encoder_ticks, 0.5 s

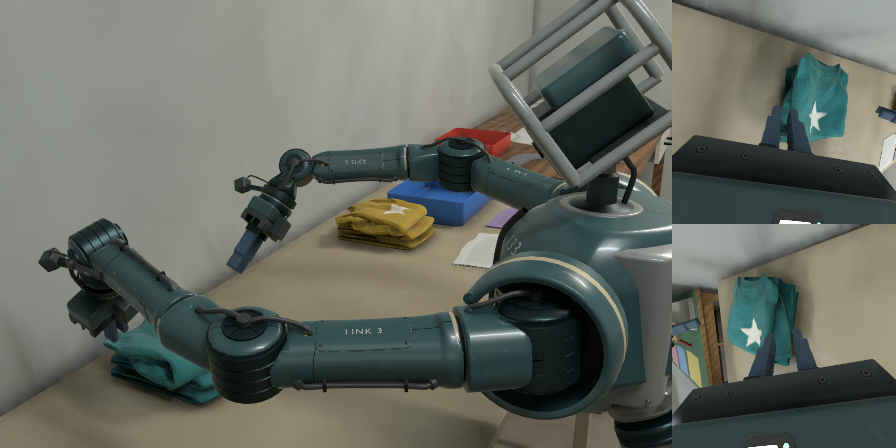R joints 99 29 -105 54 -49 57 7, 672 -141 145, 30 56 -77, 22 -83 -52, 25. L joints 85 29 -71 52 96 -71 14, 681 179 146, 33 -47 -82, -17 -88 44, 10. Torso joints 287. Base. Camera -121 1066 676, 42 -86 -30, -90 -44 0
3177,2374,853,2664,1485,2694,2129,25,3018,2383,1241,2645,3141,1237,2209,10,287,0,0,2048

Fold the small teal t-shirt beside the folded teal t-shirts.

3052,2386,952,2586,1626,2792,2010,28,3029,2368,1152,2699,3087,1214,2336,0,287,0,0,2048
